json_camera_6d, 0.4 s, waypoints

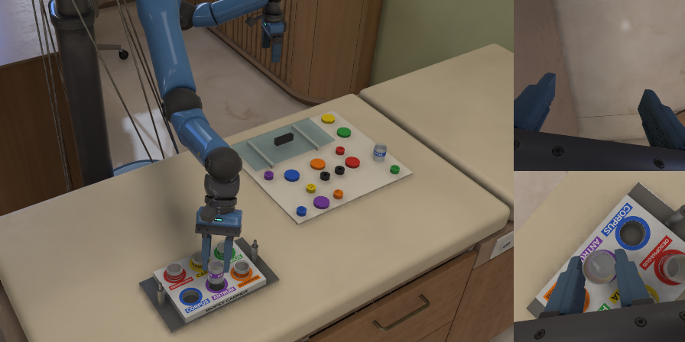R -89 204 1407, -8 98 17, -100 -9 4, 35. L 49 -418 2260, -4 77 63, -30 -61 73, 94. Base. Camera 1925, 4 -77 -63
{"right": {"position": [-0.089, 0.204, 1.407], "rotation": [-0.057, 0.161, -0.985, -0.995, -0.088, 0.044], "gripper": 0.035}, "left": {"position": [0.049, -0.418, 2.260], "rotation": [-0.952, 0.165, -0.259, -0.304, -0.614, 0.728], "gripper": 0.094}, "base": [0.000, 0.000, 0.000]}

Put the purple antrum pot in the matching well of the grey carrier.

{"right": {"position": [-0.088, 0.211, 1.413], "rotation": [-0.057, 0.160, -0.986, -0.995, -0.088, 0.043], "gripper": 0.032}, "left": {"position": [0.049, -0.418, 2.260], "rotation": [-0.952, 0.165, -0.259, -0.304, -0.614, 0.729], "gripper": 0.094}, "base": [0.000, 0.000, 0.000]}
